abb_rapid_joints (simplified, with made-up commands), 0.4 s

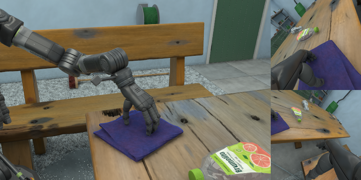R joints 108 37 -76 104 -114 91 -116, 557 -126 974, 0 0 -100, 100 0 0, 96, tips 15 -12 123, 21 106 124, 4 106 125, -13 107 122, -28 104 102. L joints 65 27 -36 72 37 -73 16, 693 235 772, 0 0 -100, -99 11 0, 74, tips 15 -3 124, 21 -92 125, 4 -92 125, -12 -92 122, -28 -93 108. Torso joints 173. Camera 1006 -324 1209, -45 78 -43, 87 50 0
T_ROB_R: MoveAbsJ [107.7,37.1,-76.3,104.4,-113.6,91.1,-115.8], v10, fine, tool0;
T_ROB_R: g_MoveTo 96.0;
T_ROB_R: Set_thumb [14.9,-12.0,123.1];
T_ROB_R: Set_index [21.1,105.6,124.2];
T_ROB_R: Set_middle [3.9,106.3,125.3];
T_ROB_R: Set_ring [-12.5,106.7,121.6];
T_ROB_R: Set_little [-28.2,104.3,102.2];
T_ROB_L: MoveAbsJ [64.9,26.6,-36.1,71.8,36.6,-72.8,16.0], v10, fine, tool0;
T_ROB_L: g_MoveTo 74.2;
T_ROB_L: Set_thumb [15.1,-2.5,124.4];
T_ROB_L: Set_index [20.9,-91.6,125.3];
T_ROB_L: Set_middle [4.2,-91.9,125.2];
T_ROB_L: Set_ring [-12.5,-92.2,121.6];
T_ROB_L: Set_little [-28.0,-93.3,107.6];
Set_torso [173.3];

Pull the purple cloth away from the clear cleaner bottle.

T_ROB_L: MoveAbsJ [63.2,26.2,-37.7,78.0,25.6,-80.8,37.0], v80, fine, tool0;
T_ROB_L: g_MoveTo 74.0;
T_ROB_L: Set_thumb [16.3,-2.6,124.7];
T_ROB_L: Set_index [20.9,-91.9,125.6];
T_ROB_L: Set_middle [4.1,-90.9,125.3];
T_ROB_L: Set_ring [-12.5,-92.1,121.6];
T_ROB_L: Set_little [-28.0,-94.2,107.5];
